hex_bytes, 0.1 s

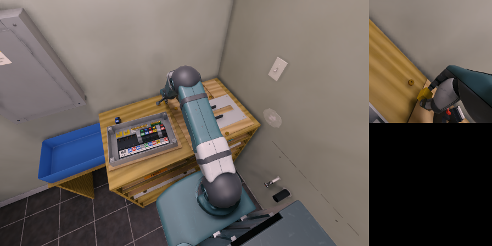R -137 761 756, 1 99 16, -41 -14 90, 12, tips 15 26 125, 15 63 126, 7 44 64. Base. Head -24 54. Camera 870, 0 81 59, 100 0 0

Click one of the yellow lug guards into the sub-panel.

8657D69028058117E9FFF800800800800800800800800800800800800800800
